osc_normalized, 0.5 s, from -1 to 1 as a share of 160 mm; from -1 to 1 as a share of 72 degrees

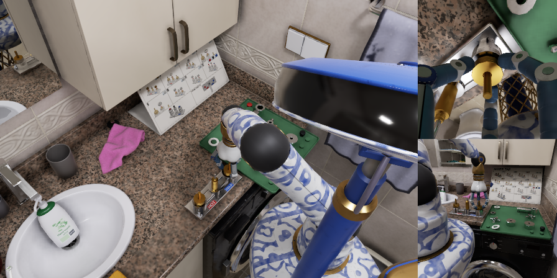R 395 170 66, 0 0 -100, -56 -83 0, 36, tips 0 -26 147, 25 8 146, -19 17 146. Base. Camera -261 428 1071, 61 -17 -77, -26 -97 1

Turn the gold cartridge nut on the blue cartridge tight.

[-0.001, -0.002, -0.001, 0.000, 0.000, 0.000, 0.34, 0.000, -0.042, 0.000, 0.020, 0.035, 0.005, -0.057, 0.005, 0.004, 0.000, 0.000, 0.000]
